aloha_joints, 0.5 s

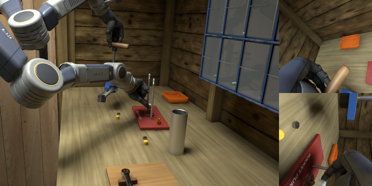R joints 0 46 -63 57 34 -26 -54, 629 115 61, 74 -1 -67, 1 100 0, 7, tips 17 31 124, 16 60 126, 7 45 62, -10 43 56, -22 42 51. L joints -54 72 63 106 -78 -83 1, 498 236 283, 0 0 -100, -71 -71 0, 19, tips 15 -25 124, 22 -63 124, 5 -54 126, -13 -54 122, -28 -57 109. Torso joints 622. Base. Camera 429 -817 377, 17 95 -27, 99 -16 5
[-0.938, 1.248, 1.102, 1.846, -1.358, -1.445, 0.012, 0.20, 0.015, -0.025, 0.124, 0.022, -0.063, 0.124, 0.005, -0.054, 0.126, -0.013, -0.054, 0.122, -0.028, -0.057, 0.109, 0.007, 0.809, -1.100, 0.992, 0.587, -0.461, -0.936, 0.07, 0.017, 0.031, 0.124, 0.016, 0.060, 0.126, 0.007, 0.045, 0.062, -0.010, 0.043, 0.056, -0.022, 0.042, 0.051, 0.622, 0.000, 0.000, 0.000]

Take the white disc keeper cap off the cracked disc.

[-0.936, 1.252, 1.099, 1.844, -1.361, -1.447, 0.011, 0.04, 0.014, -0.037, 0.121, 0.022, -0.062, 0.124, 0.005, -0.043, 0.120, -0.013, -0.054, 0.122, -0.028, -0.057, 0.109, 0.270, 0.678, -1.209, 1.236, 0.566, -0.516, -1.002, 0.00, 0.017, 0.037, 0.123, 0.017, 0.054, 0.124, 0.007, 0.044, 0.064, -0.010, 0.042, 0.057, -0.022, 0.041, 0.051, 0.621, 0.000, 0.000, 0.000]
